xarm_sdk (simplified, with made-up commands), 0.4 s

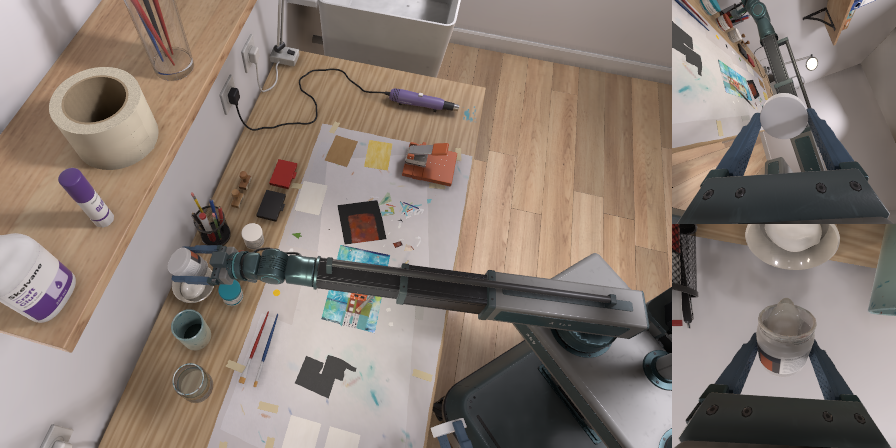R 808 -764 151, 75 -60 -27, 62 78 0, 66. L 486 -140 216, -26 -97 0, -25 7 97, 66. Camera 741 -158 1252, -25 -41 -88, -87 50 1
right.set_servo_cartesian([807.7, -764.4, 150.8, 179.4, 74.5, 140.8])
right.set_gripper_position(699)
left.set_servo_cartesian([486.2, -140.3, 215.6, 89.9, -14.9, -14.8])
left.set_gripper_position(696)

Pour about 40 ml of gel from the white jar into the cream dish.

right.set_servo_cartesian([804.7, -761.0, 146.7, 179.3, 73.5, 140.7])
right.set_gripper_position(597)
left.set_servo_cartesian([486.2, -140.3, 215.8, 89.9, -14.9, -14.8])
left.set_gripper_position(590)
